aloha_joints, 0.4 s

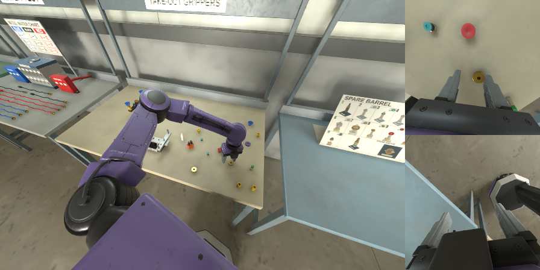R joints 145 106 52 126 32 143 -108, 351 -430 221, 0 0 -100, -97 25 0, 94. L joints 100 32 58 94 -61 -75 -55, 510 144 45, -1 1 -100, 72 -70 -1, 48. Torso joints 737. Base. Head 34 48. Camera 116 44 670, 55 37 -75, 56 -83 0
[1.743, 0.567, 1.016, 1.645, -1.071, -1.317, -0.965, 0.52, 2.526, 1.852, 0.912, 2.195, 0.559, 2.492, -1.880, 1.00, 0.737, 0.000, 0.000, 0.000, 0.597, 0.844]

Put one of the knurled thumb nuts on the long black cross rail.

[1.730, 0.509, 1.022, 1.603, -1.068, -1.300, -0.955, 0.52, 2.527, 1.852, 0.911, 2.194, 0.559, 2.491, -1.880, 1.00, 0.736, 0.000, 0.000, 0.000, 0.597, 0.844]
